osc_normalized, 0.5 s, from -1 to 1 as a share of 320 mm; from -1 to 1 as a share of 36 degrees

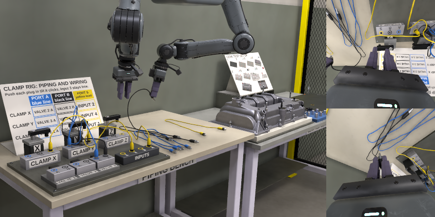R 243 -70 193, 15 19 -97, -77 64 0, 12. L 184 174 226, 21 -7 -97, 31 95 0, 21. Base. Camera -1000 1228 537, 66 -72 -22, -74 -68 2

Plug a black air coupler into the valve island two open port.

[0.000, 0.000, 0.000, 0.000, 0.000, 0.000, 0.99, 0.000, 0.000, 0.000, 0.000, 0.000, 0.000, 0.56, -0.061, -0.465, 0.259]
